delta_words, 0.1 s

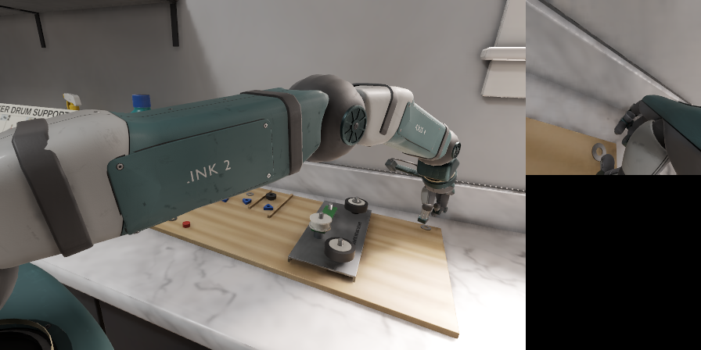R 425 328 618, 0 100 0, 79 0 61, 21, tips 16 22 106, 17 72 107, 6 44 74. Base. Camera 362, 1 34 94, 100 -3 0

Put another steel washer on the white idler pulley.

R down 2 open 1t500500500i500501500m500500499 B500500500
